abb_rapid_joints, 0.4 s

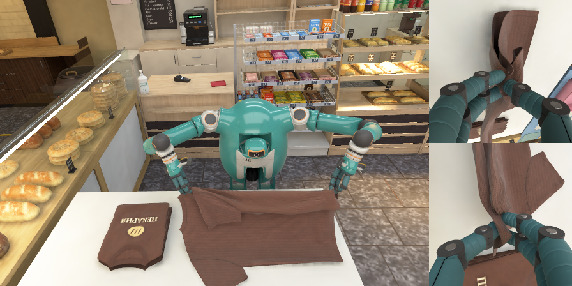R joints 51 71 -10 100 97 -101 38, 460 -317 1097, 21 37 -90, 98 -5 20, 0, tips 0 -6 146, 12 9 148, -12 6 147. L joints 62 81 -31 102 -75 86 38, 466 299 1094, 21 -36 -91, 98 5 21, 0, tips 0 10 145, 12 -3 146, -12 -3 148. Torso joints 486. Base. Camera 1369 -116 1910, -84 -6 -54, -4 100 -5
T_ROB_R: MoveAbsJ [51.5,71.0,-10.0,100.3,96.9,-100.6,38.2], vmax, fine, tool0;
T_ROB_R: g_MoveTo 0.0;
T_ROB_R: Set_thumb [0.0,-6.1,145.8];
T_ROB_R: Set_index [11.5,8.8,147.8];
T_ROB_R: Set_middle [-11.5,6.2,146.5];
T_ROB_L: MoveAbsJ [61.9,81.3,-31.0,102.1,-74.9,86.3,38.1], vmax, fine, tool0;
T_ROB_L: g_MoveTo 0.0;
T_ROB_L: Set_thumb [0.0,10.3,145.2];
T_ROB_L: Set_index [11.5,-2.9,145.9];
T_ROB_L: Set_middle [-11.5,-2.8,147.9];
Set_torso [486.0];
Set_base [0.0,0.0,0.0];

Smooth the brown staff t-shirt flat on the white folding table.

T_ROB_R: MoveAbsJ [42.5,73.5,-7.5,108.6,98.0,-98.8,40.7], vmax, fine, tool0;
T_ROB_R: g_MoveTo 0.5;
T_ROB_R: Set_thumb [0.0,22.6,127.5];
T_ROB_R: Set_index [11.5,-16.5,134.7];
T_ROB_R: Set_middle [-11.5,-16.5,135.0];
T_ROB_L: MoveAbsJ [54.9,85.9,-30.5,110.9,-73.9,82.8,40.6], vmax, fine, tool0;
T_ROB_L: Set_thumb [0.0,-2.9,139.1];
T_ROB_L: Set_index [11.5,5.3,141.9];
T_ROB_L: Set_middle [-11.5,10.5,141.6];
Set_base [-0.1,-0.2,0.0];
